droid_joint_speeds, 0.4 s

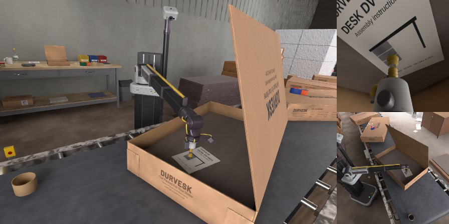R joints -30 85 248 263 0 -84 100, 910 488 837, 1 0 -100, 94 34 1, 40. Torso joints 618. Camera 1691 447 1379, -92 -11 -37, -15 99 7

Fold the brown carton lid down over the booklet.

[-0.05, 0.14, -0.054, -0.055, 0.03, 0.33, 0.00, 0.00, 0.000]
